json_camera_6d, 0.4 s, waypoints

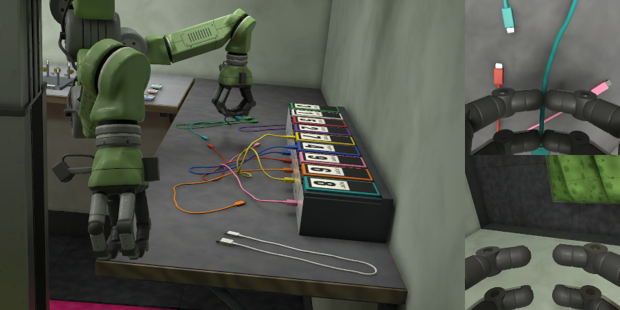R -145 140 800, 5 100 -8, 7 8 99, 15, tips 18 -16 130, 18 16 130, -18 15 130, -18 -16 130. L 1 -108 1712, -7 95 32, 89 -8 44, 0, tips 18 8 131, 18 -6 131, -18 -8 131, -18 7 131. Base. Camera 523, 8 -95 -31
{"right": {"position": [-0.145, 0.140, 0.800], "rotation": [-0.997, 0.055, 0.062, 0.066, 0.079, 0.995], "gripper": 0.015, "thumb": [0.018, -0.016, 0.130], "index": [0.018, 0.016, 0.130], "middle": [-0.018, 0.015, 0.130], "ring": [-0.018, -0.016, 0.130]}, "left": {"position": [0.001, -0.108, 1.712], "rotation": [-0.443, -0.315, 0.839, 0.894, -0.081, 0.441], "gripper": 0.000, "thumb": [0.018, 0.008, 0.131], "index": [0.018, -0.006, 0.131], "middle": [-0.018, -0.008, 0.131], "ring": [-0.018, 0.007, 0.131]}, "base": [0.000, 0.000, 0.000]}

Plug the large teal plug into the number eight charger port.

{"right": {"position": [-0.145, 0.140, 0.800], "rotation": [-0.997, 0.055, 0.062, 0.066, 0.078, 0.995], "gripper": 0.015, "thumb": [0.018, -0.016, 0.131], "index": [0.018, 0.015, 0.131], "middle": [-0.018, 0.015, 0.131], "ring": [-0.018, -0.016, 0.131]}, "left": {"position": [-0.004, -0.097, 1.552], "rotation": [-0.796, -0.225, 0.562, 0.603, -0.216, 0.768], "gripper": 0.000, "thumb": [0.018, 0.003, 0.128], "index": [0.018, 0.000, 0.127], "middle": [-0.018, -0.002, 0.128], "ring": [-0.018, 0.001, 0.128]}, "base": [0.000, 0.000, 0.000]}
